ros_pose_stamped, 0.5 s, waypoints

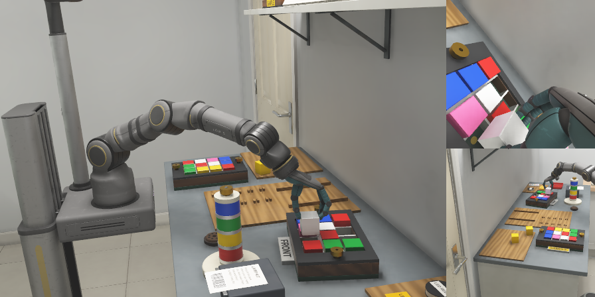R 548 -422 1021, -4 -17 -98, 98 -19 0, 36, tips 12 14 105, 18 62 105, 3 62 105. Base. Camera 211 -1386 1493, 14 95 -28, 98 -16 -7
pose: {position: {x: 0.5477, y: -0.4221, z: 1.0213}, orientation: {x: 0.769, y: 0.633, z: -0.069, w: 0.053}}
gripper: {position: 0.0359}
thumb: {thumb_x: 0.0122, thumb_y: 0.0137, thumb_z: 0.1045}
index: {index_x: 0.0179, index_y: 0.0620, index_z: 0.1054}
middle: {middle_x: 0.0033, middle_y: 0.0624, middle_z: 0.1052}
base: {forward: 0.0000, left: 0.0000, turn_left: 0.000}

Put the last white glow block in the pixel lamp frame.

pose: {position: {x: 0.5483, y: -0.4213, z: 0.9956}, orientation: {x: 0.772, y: 0.630, z: -0.064, w: 0.054}}
gripper: {position: 0.0209}
thumb: {thumb_x: 0.0129, thumb_y: 0.0286, thumb_z: 0.1018}
index: {index_x: 0.0175, index_y: 0.0520, index_z: 0.1034}
middle: {middle_x: 0.0034, middle_y: 0.0572, middle_z: 0.1036}
base: {forward: 0.0001, left: -0.0001, turn_left: 0.000}
